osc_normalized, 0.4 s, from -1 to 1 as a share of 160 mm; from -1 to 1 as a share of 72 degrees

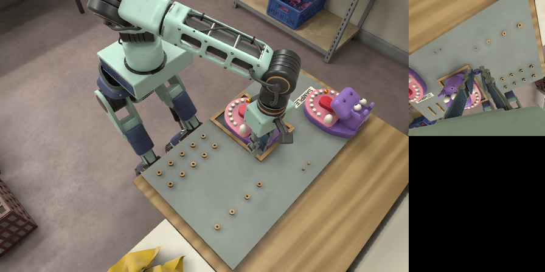R 553 -24 158, 0 0 -100, -20 -98 0, 19. Base. Camera 741 -418 865, -38 38 -85, 70 71 0

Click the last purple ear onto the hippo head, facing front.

[-0.127, 0.527, 0.152, -0.001, 0.001, 0.102, 0.84, 0.000, 0.000, 0.000]
